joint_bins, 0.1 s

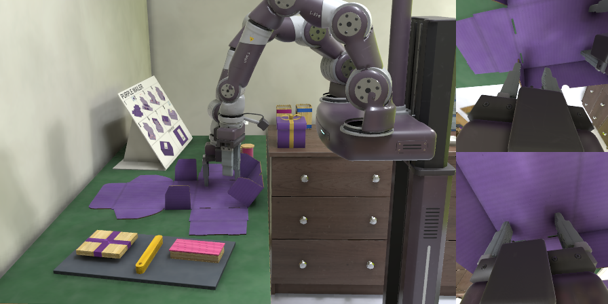R joints -20 44 27 88 -1 21 -70, 437 -55 15, 0 0 -100, 100 0 0, 84. L joints -15 18 37 99 0 24 -4, 403 94 108, 3 -1 -100, -32 -95 0, 43. Torso joints 723. Base. Camera 356 1437 561, 4 -96 -29, -100 -3 -2

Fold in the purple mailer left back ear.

128 128 128 128 128 128 128 228 132 135 124 119 129 136 98 158 128 128 128 128
